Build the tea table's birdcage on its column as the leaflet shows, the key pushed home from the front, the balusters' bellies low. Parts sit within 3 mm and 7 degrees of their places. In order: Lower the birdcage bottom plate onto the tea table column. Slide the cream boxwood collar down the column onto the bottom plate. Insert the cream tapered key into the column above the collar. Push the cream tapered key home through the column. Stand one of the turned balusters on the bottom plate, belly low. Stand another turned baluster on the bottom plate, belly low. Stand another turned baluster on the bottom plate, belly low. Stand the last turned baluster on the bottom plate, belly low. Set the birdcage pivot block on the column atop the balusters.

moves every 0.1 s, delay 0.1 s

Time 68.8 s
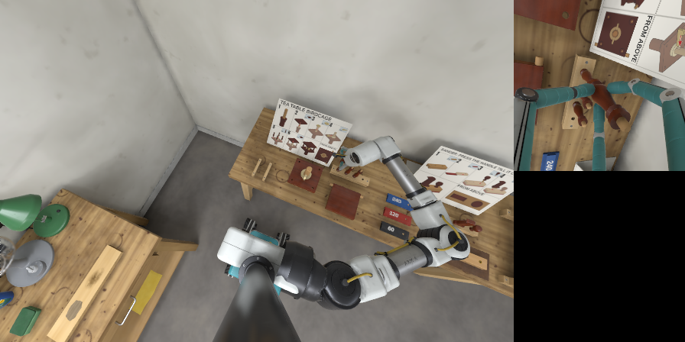C569 R607742357514593533559465573020t500487699i515509699m485509700e637668255

R424498515500488501500
R424501515501488500500
R425507515501488500500
R428515514501488500500
R437528512501488500500
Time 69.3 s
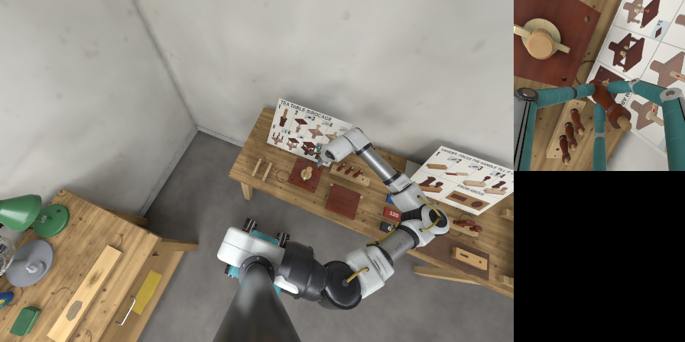C569 R575743364508593535545465582020t500487699i516509699m485509699e628672275

R449538510501488500500
R466541506501490500500t500510497i481492493m519491493
R481535503501493500500
R491523500501496500500
R497512499
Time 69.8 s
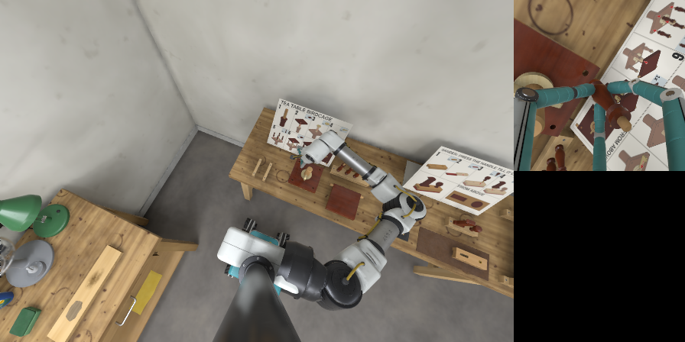C569 R560755367504593537534464587020t500487699i515510699m485509699e623679281

hold
hold
hold
hold
R498499499
R497500497501500499500
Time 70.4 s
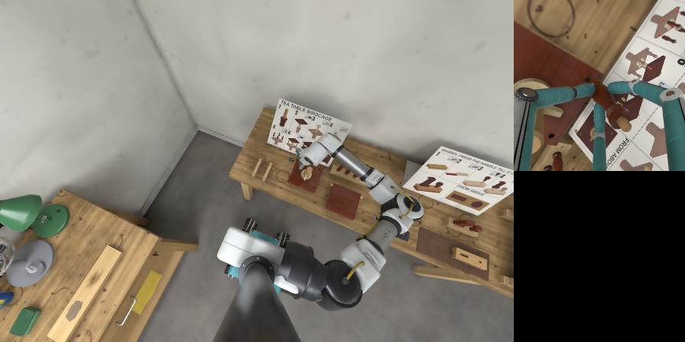C569 R559758367503593537533464587020t500487699i515510699m485509699e622680280

R497501496501500498500
R497503496
R498504498
R498505499m520492492
R499505499
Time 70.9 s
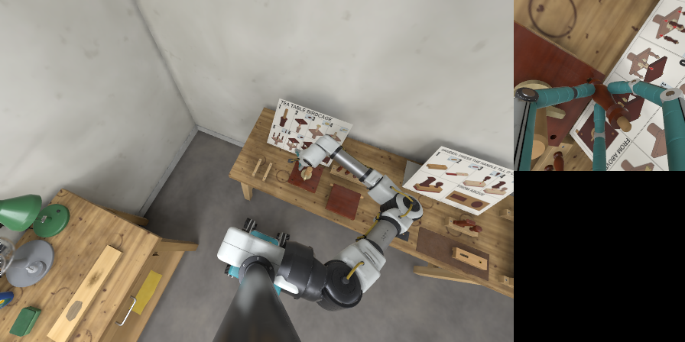C569 R559760366504592538533463587020t500487699i515510699m485509699e622681281

R499505499
R499505499
R499506499i480490492m521491492
R499499500t500512497i477489491m524490491
Rt500512496i476488490m525489490
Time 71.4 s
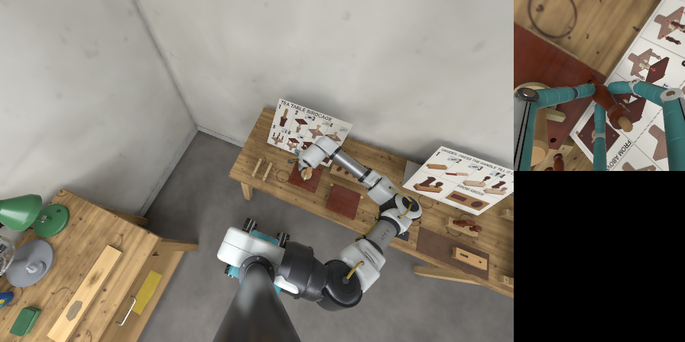C569 R559761367504592539533462587020t500488699i516510699m485510699e622682281

hold
hold
hold
hold
R498496499t500508498i480491492m520491493
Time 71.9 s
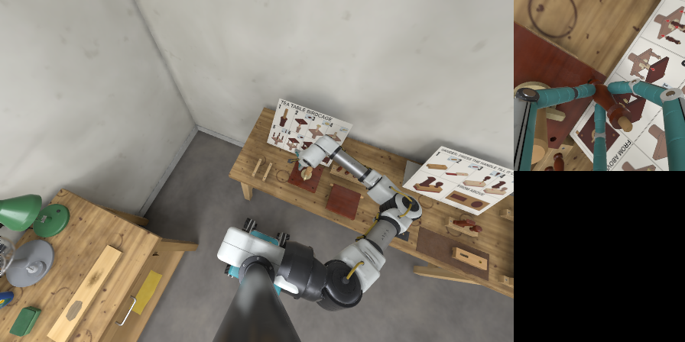C569 R559760366504592538533463587019t500488699i515510699m485510699e622681281

R498494499
hold
R499495499i481492492m521492492
hold
hold
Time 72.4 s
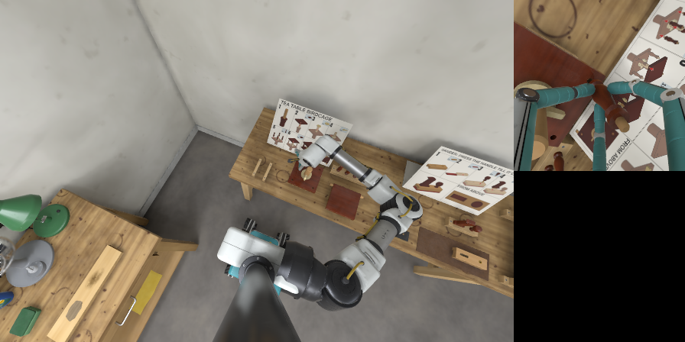C569 R559759366505592538533463587020t500487699i515510698m485509699e622681281

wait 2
R498499500498500500500
R498499500497500500500
R498499500496500500500
R498499500496500500500
R498501499
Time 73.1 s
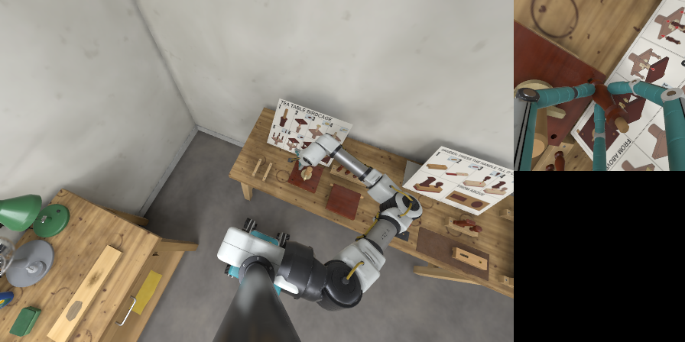C569 R559759366504593536533465588020t500487699i515510698m485509699e622680281

R498503499
R499504499
R499505499
R499505499
R499506499
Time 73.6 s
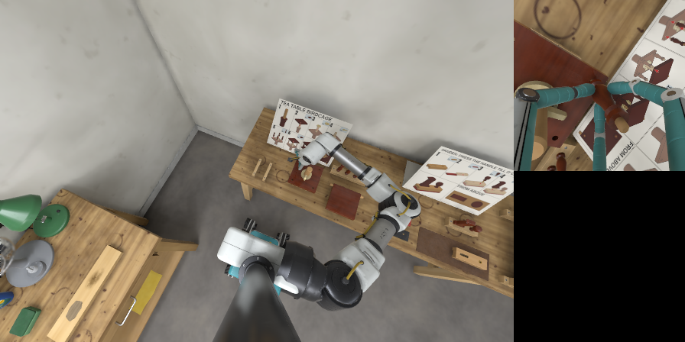C569 R559760366504594534533467589020t500487699i515510698m485509699e621681282

R498507499
R498506499
R498505499
hold
hold
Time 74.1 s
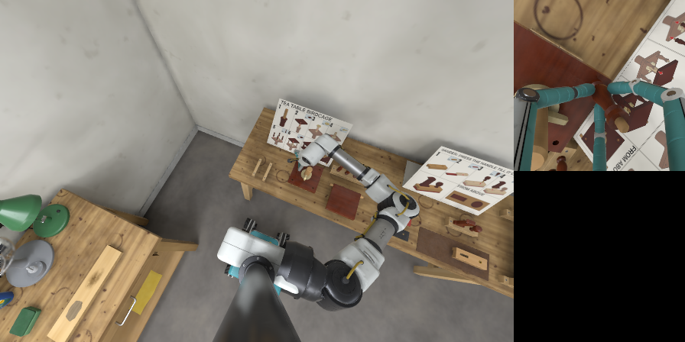C569 R559763366504594533533467589020t500487699i515510698m485509699e620682282

R499499500
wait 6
Rt500504499i490496497m511496497
Rt500501500i500500501m500500501
Rt500499500i501500500m499500500
Rt500498500i501501500m499501500
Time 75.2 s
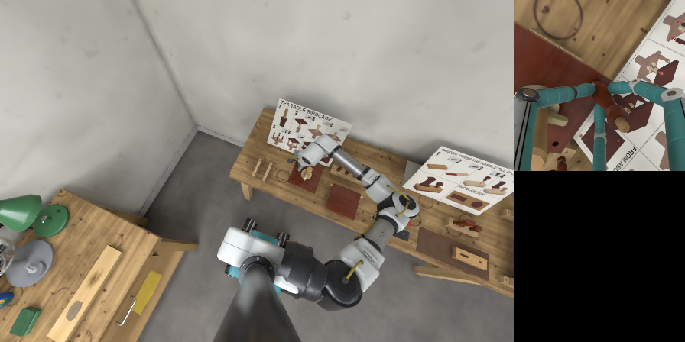C569 R559763366504594534533467589022t500486700i517511699m484510700e620682282

Rt500497500i501501499m499501499
Rt500497500i502501500m498501500
R499499499t500489500i508504500m493504500
Rm494503500
Ri505502501m496502500
Ri500500501
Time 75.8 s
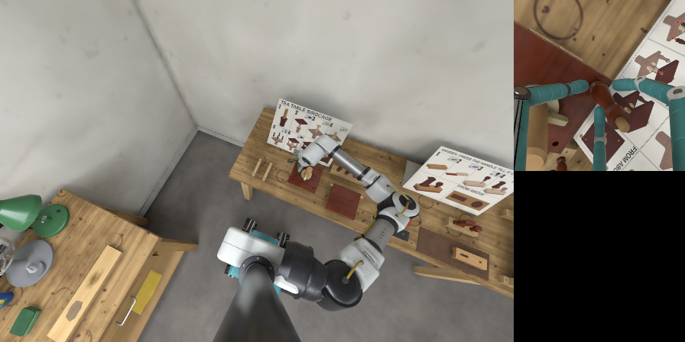C569 R559764366504594534533467589041t500474700i524515699m477514700e621682282

R499499500i498499501
hold
Ri499499500
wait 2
R499489499
R499477499
R499460499
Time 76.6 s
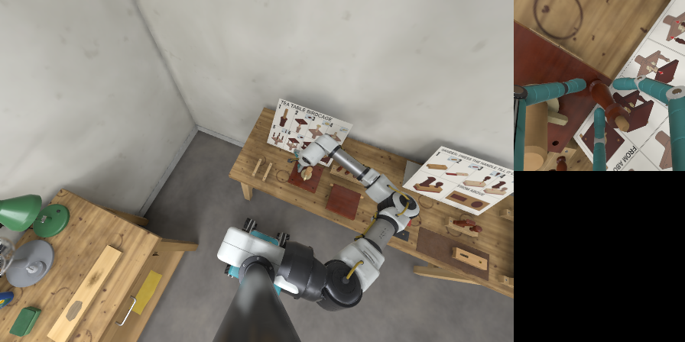C569 R559763366504594534533467589041t500474700i523513700m477514700e621682282

R500448499500501500500t500498500i501501500m499500500
R509445498500504501500
R521451495500507502500
R539466492500510502500
R555481489501513501500
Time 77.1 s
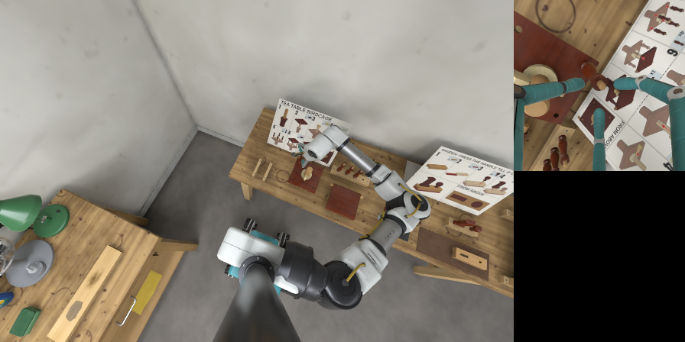C569 R563745365505594534537467587043t500472700i524514700m476514700e624674281

R564496487501514500500
R568505486501515500500
R569510486500515500500
R570512486500515499500
R570512487500515499500
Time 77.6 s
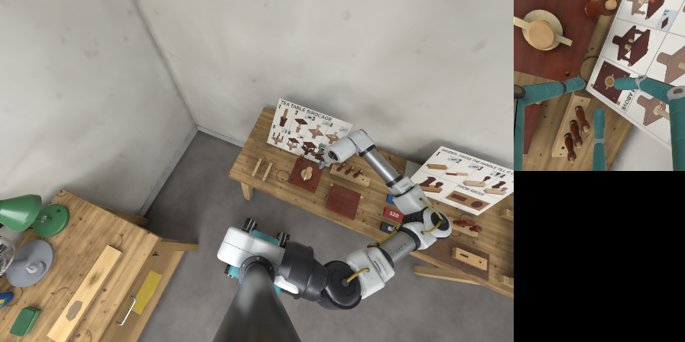C569 R590745360510594533554467577043t500472700i524514700m476514700e634671264

R570512487501515499500
R570513487501515499500
R570513486501515500500
R570514486501515500500
R569515487501515500500
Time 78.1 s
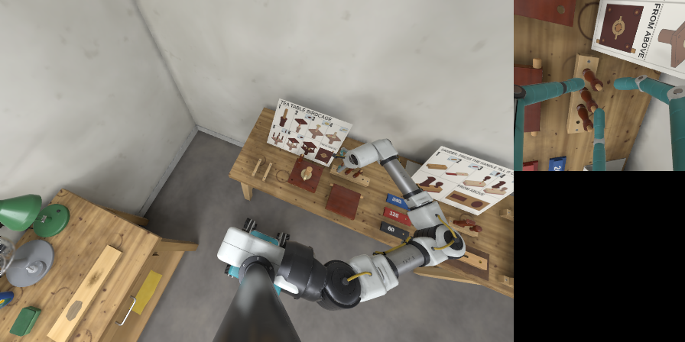C569 R618750355517594531568466565043t500472700i524514700m476514700e638671251

R567521487501515499500
R563528488502514499500
R549540490502513500500
R534551492502511500500
R518557495
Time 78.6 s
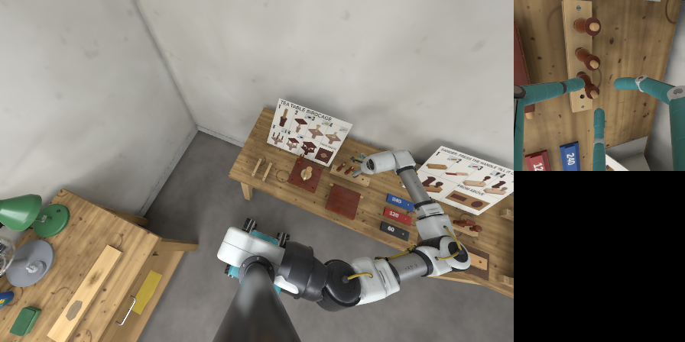C569 R639760351522593529578466552043t500472700i524514700m476514700e639673245

R507557498501504500500
R502547499
R499536499
R498521499
hold
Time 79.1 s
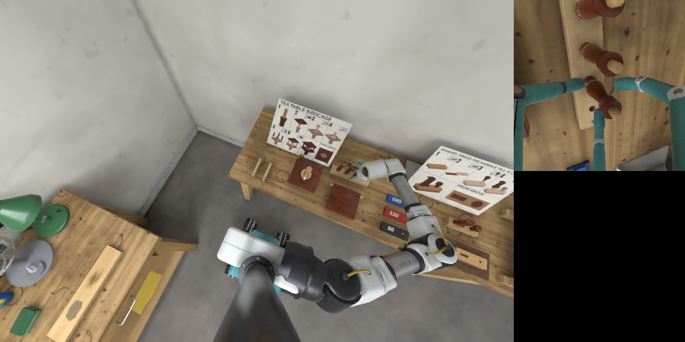C569 R643779351523593528581466548043t500472700i524514700m476514700e637680247

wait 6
R498498499
hold
hold
hold
Rt500505500i495497500m505497500
hold
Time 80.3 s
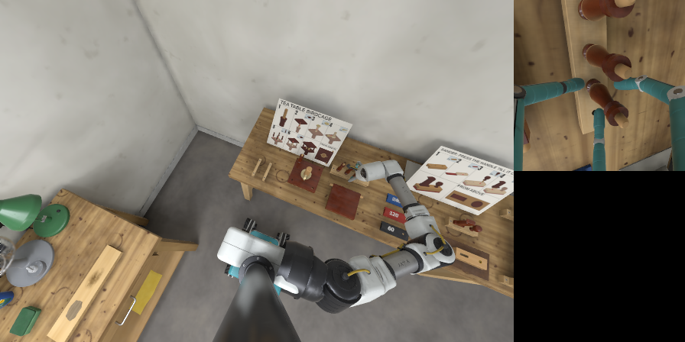C569 R642781351523593529581465548043t500472700i524514700m476514700e636681247

Rt500505500i495497500
Rt500505500i495497500m505497500
Rt500505500i495497500m505497500
Rt500505500i495497500m505497500
Rt500505500i495497500m505497500
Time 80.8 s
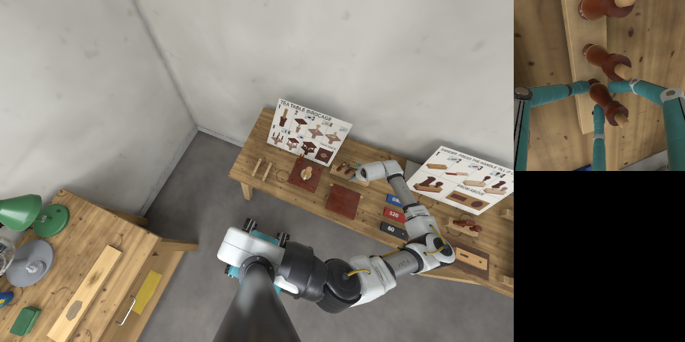C569 R642781351523593529581465548024t500481700i516509700m484509700e636681247

Rt500505500i499499500m501500500
Rt500506497i490494496m509495496
Rt500513495i481489492m519489492
Rt500518492i473484487m526485488
Ri475485488
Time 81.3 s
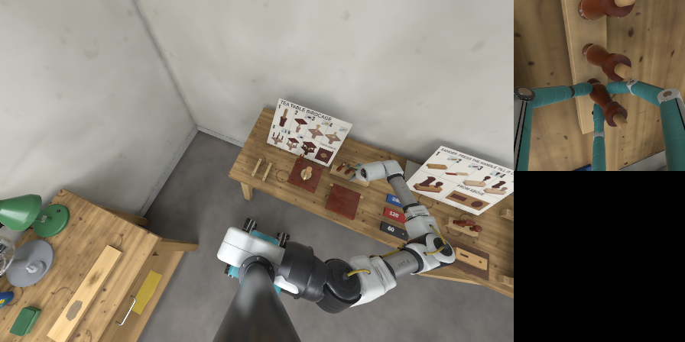C569 R642781351523593529581465548020t500484699i514508700m486508699e636681247

Rt500518494
hold
R499494500
R499486500
R498474500500499500500
R497462499500497500500
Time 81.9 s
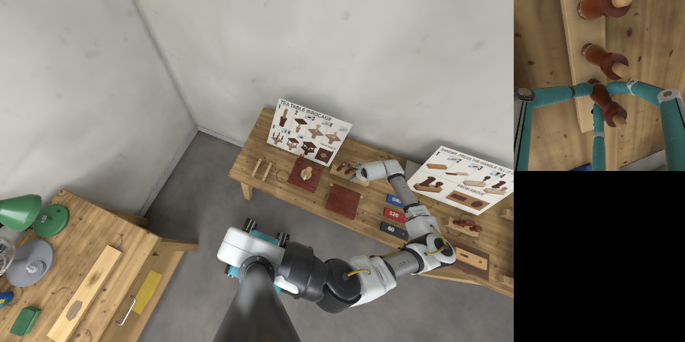C569 R642779351523593529581465548019t500484698i514508699m486508699e637681247

R494450499500495500500
R489441499500493500500
R482436500500492500500
R472435501499492500500e506476495
R461440502499492500500t500517494i475486489m525488489
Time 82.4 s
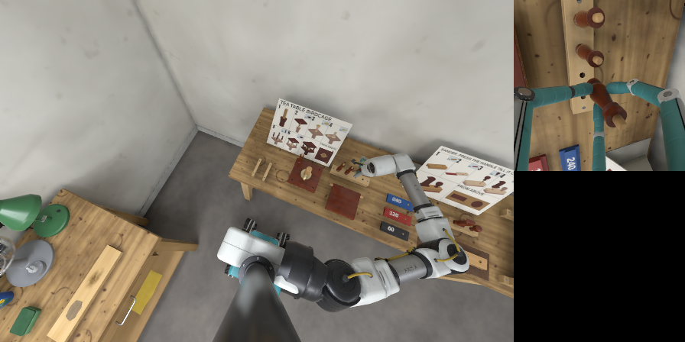C569 R638758351520593531576465554019t500484698i514508699m486508699e639673243

R450449502499492500500
R441460502499491500500
R434471503500491500500
R430482503500491500500
R428490503500491500500
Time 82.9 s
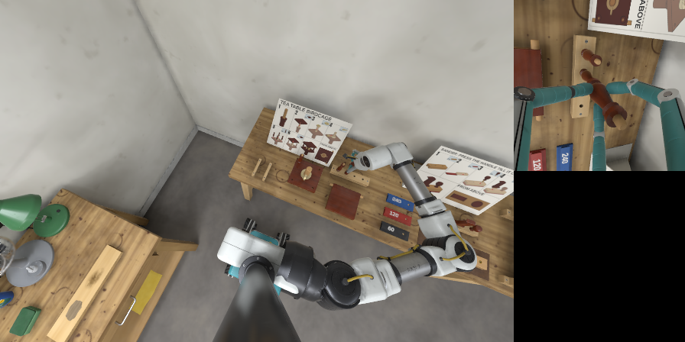C569 R617743353517593533570465563019t500484698i514508699m486508699e639668247

R427500503499491500500
R428509503499491500500
R436521502500492500500
R447534502500492500500
R462539501501493500500
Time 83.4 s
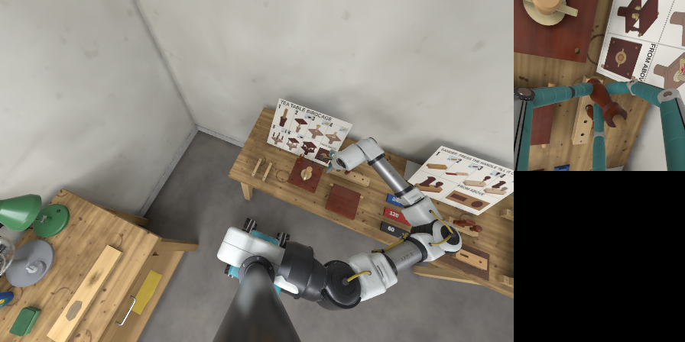C569 R591747354513593534562465571019t500484698i514508699m486508699e635673259

R477537500
R488527499500496501500
R495515499
hold
hold
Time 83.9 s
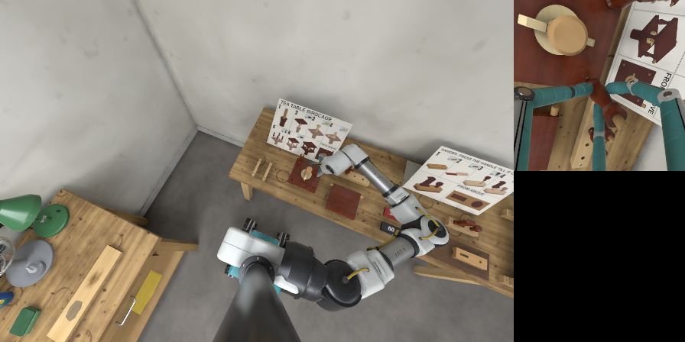C569 R586757354511593535558466574019t500484698i514508699m486508699e634678261

R498500499501500500500
hold
hold
R499499500500500499500
Rt500516495m526488489
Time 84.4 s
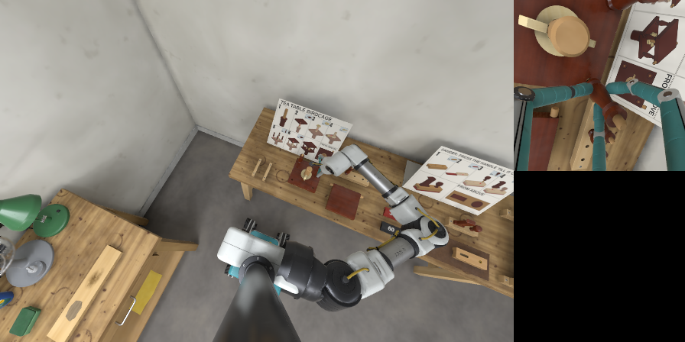C569 R586758354511593535558465573019t500484698i514508699m486508699e634678261

hold
hold
hold
R499499500498500499500
R499499500497500499500
R498499501497500498500
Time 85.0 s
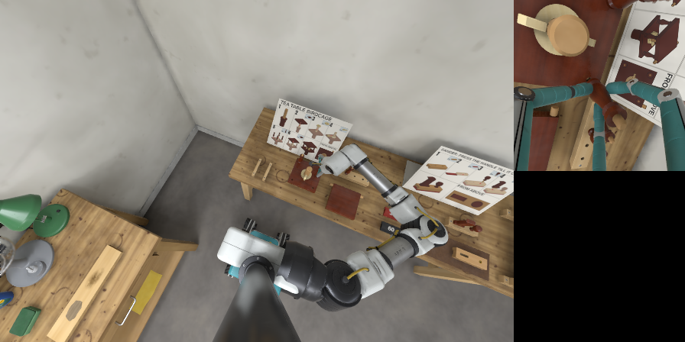C569 R586758354512593534558465574019t500484698i514508699m486508699e633678261

R498500501
R498502500498500499500
R499504500
R499504499
R499504499
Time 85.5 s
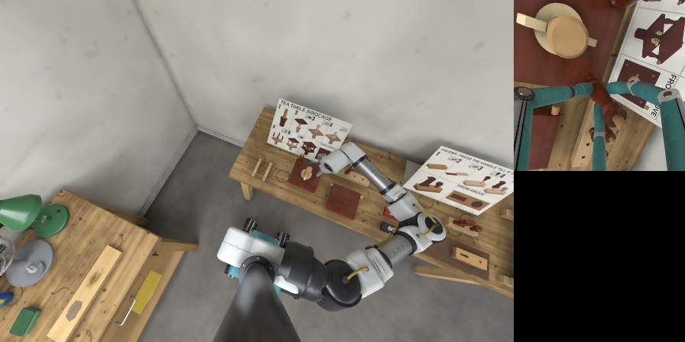C569 R586759354513594531558467575019t500484698i514508699m486508699e632678264

R499504499
R499505499
R498505500
R498506500i474487488m526489489
R498506500
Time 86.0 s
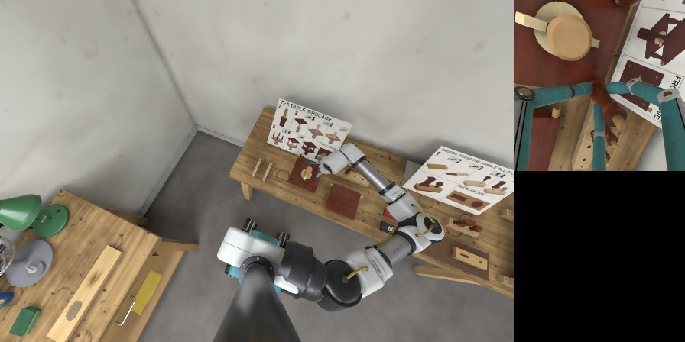C569 R586761354513594531558467575019t500484698i514508699m486508699e632679264

R499505499
hold
hold
hold
hold
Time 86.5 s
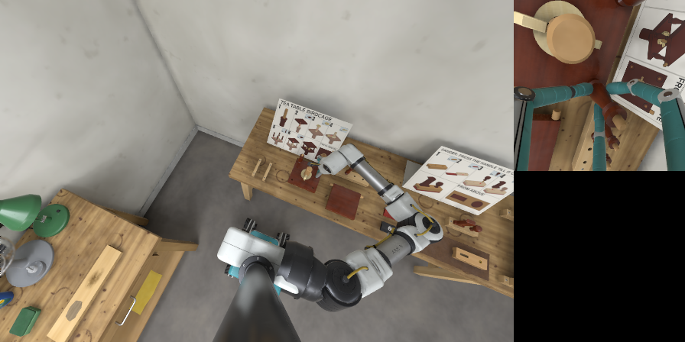C569 R586763354513594531558467575020t500484698i514509699m486508699e632680264

Rt500508498i486493495m514494495
Rt500499500i500500501m500500501
Ri501500500m499500500
Rt500499500i501501500m499501500
Rt500498500i501501499m499501499
Rt500497500i502501500m498501500
Rt500492500i507504500m493504500
hold
Rt500495501i505502500
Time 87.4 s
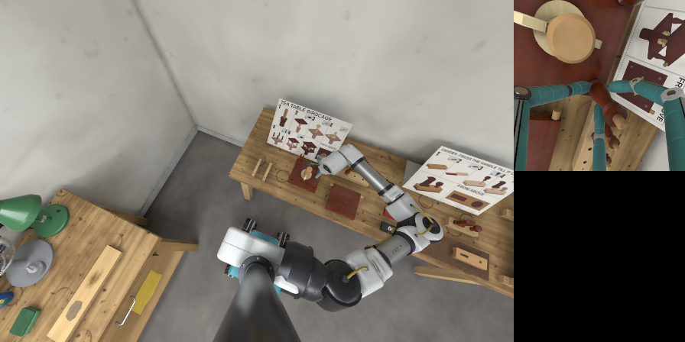C569 R586763354513594531558467575030t500479699i518511700m482511699e632680263

Rm498501500
hold
hold
R498489500
R498478500
R498461500
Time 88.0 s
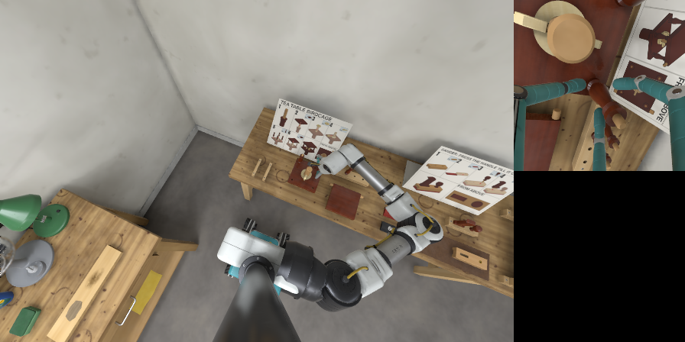C569 R586762354513594531558467575040t500473700i523513700m477513700e632680263

R500450499t500498500i501501500m498501500
R507448499501502501500
R517454499501504502500
R534471500501507502500
R548488501501508502500e512488474
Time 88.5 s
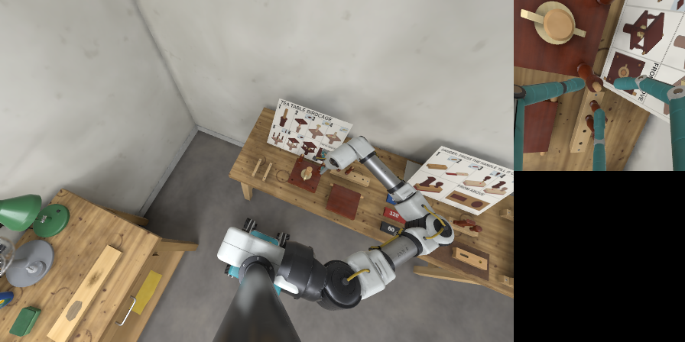C569 R590744354512594532560467573044t500472700i524514700m475514700e635672261

R560504502501509500500
R564514502501510500500
R565521502501510499500
R564526501501511499500
R561532501502511499500
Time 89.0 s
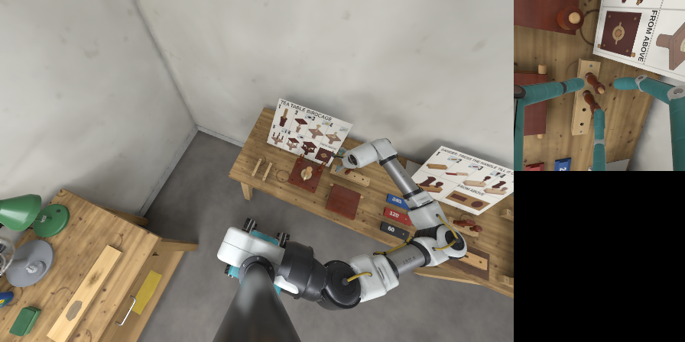C569 R612748355515594531568467565044t500472700i524514700m475514700e638670253

R556539501502510499500
R543549501502509499500
R529557500502507499500
R514559500
R505556500
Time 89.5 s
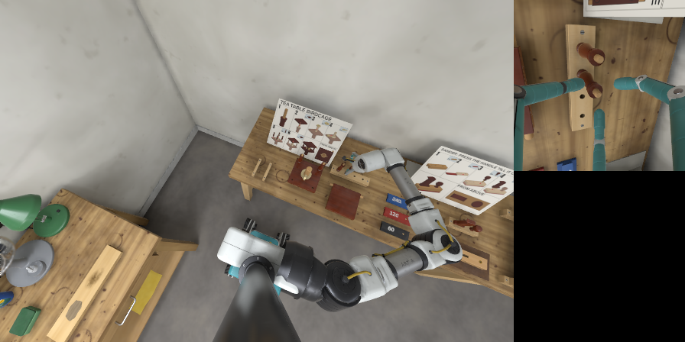C569 R630765356520593531576466556044t500472700i524514700m475514700e637675250

R500545500501501500500
R499533499
R499520499
hold
hold
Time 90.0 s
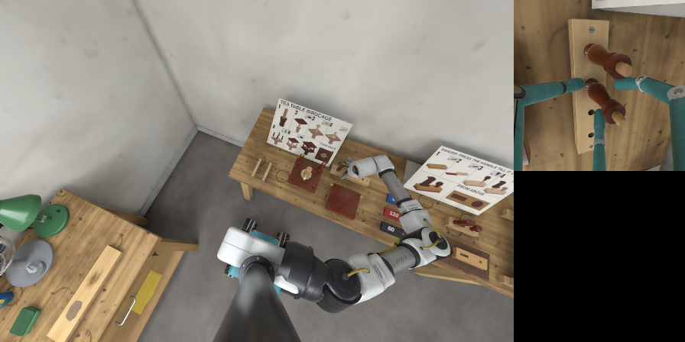C569 R631781356520593531577465554044t500472700i524514700m475514700e635682251

hold
hold
Rt500503500i497498500m502498500
Rt500505500i495497500m504497500
Rt500505500m504497500
Rt500505500i495497500m505498500
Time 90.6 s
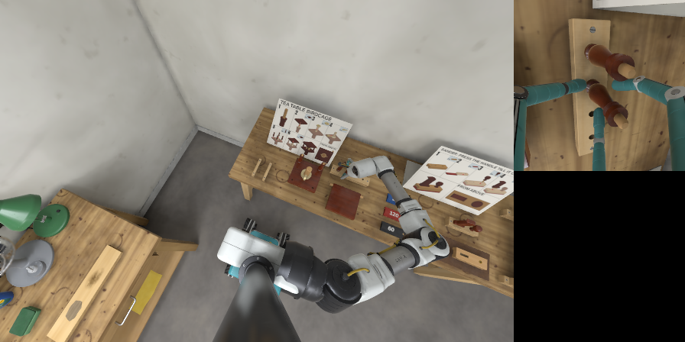C569 R631781356520593531576465554036t500475700i521512700m478512700e635683251

Rt500505500i495497500m505498500
Rt500505500i495497500m505498500
Rt500505500i495497500m504497500
Rt500505500i495497500m504497500
Rt500502499i497498499m502499499
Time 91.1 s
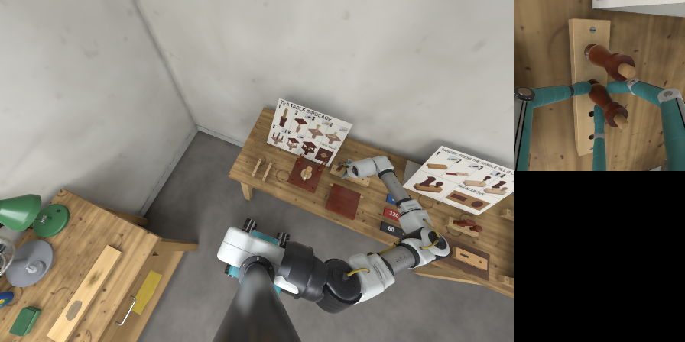C569 R631781356520593531576465554023t500482700i515509700m483510700e635683251

Rt500508497i489493495m511494496
Rt500515494i480488491m520489492
Rt500520493i475485489m525486490
Ri476486489
hold
R498497500
